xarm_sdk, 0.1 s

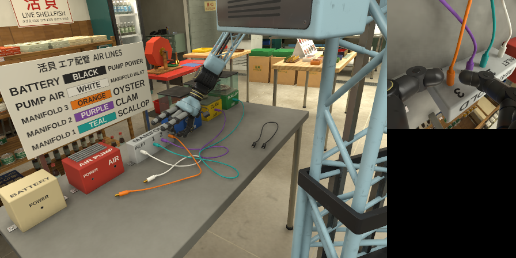R 614 273 54, -17 61 -78, -47 64 60, 20, tips 0 -23 158, 30 122 159, 0 21 160, -30 122 159. Base. Camera -368 440 517, 89 -22 -41, -28 -96 -8
arm.set_servo_cartesian([613.8, 272.8, 53.9, 142.1, 10.0, -151.5])
arm.set_gripper_position(112)
arm.move_thumb(0.0, -22.7, 157.5)
arm.move_index(30.3, 122.4, 159.1)
arm.move_middle(0.0, 20.7, 159.8)
arm.move_ring(-30.3, 121.8, 159.4)
base.move(0.0, 0.0, 0.0)

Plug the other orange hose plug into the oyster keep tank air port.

arm.set_servo_cartesian([588.1, 246.8, 79.6, 142.8, 9.6, -150.1])
arm.set_gripper_position(108)
arm.move_thumb(0.0, -22.6, 157.2)
arm.move_index(30.3, 124.6, 156.8)
arm.move_middle(0.0, 20.0, 159.8)
arm.move_ring(-30.3, 124.3, 157.0)
